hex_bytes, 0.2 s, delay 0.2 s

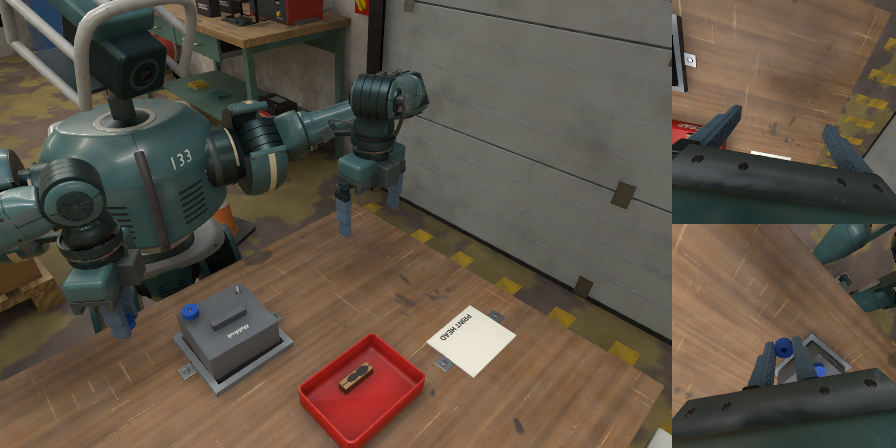R -290 477 430, 0 100 0, -9 0 100, 23. L 58 451 649, 1 100 1, 73 -1 69, 110. Base. Camera 586, 0 59 81, 100 0 0

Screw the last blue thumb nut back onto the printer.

62A9007CF80280E6EBDEB800800800800800800000800800800
